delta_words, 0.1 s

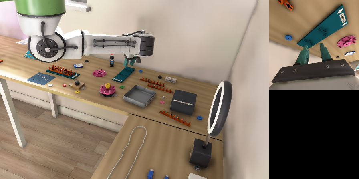R 3 603 1228, -23 91 35, -83 0 -55, 40. Base. Camera 684, 4 55 84, 100 -7 0

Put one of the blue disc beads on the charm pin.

R right 48 down 10 away 30 tipaway 1 cw 8 B500500500
